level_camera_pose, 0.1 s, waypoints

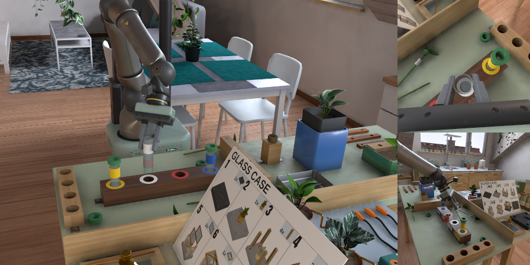R -126 550 1125, -14 82 -56, -97 -1 24, 30. Camera 711, 2 41 91, 100 -4 0
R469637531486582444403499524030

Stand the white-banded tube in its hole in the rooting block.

R469639531486582444403499524025
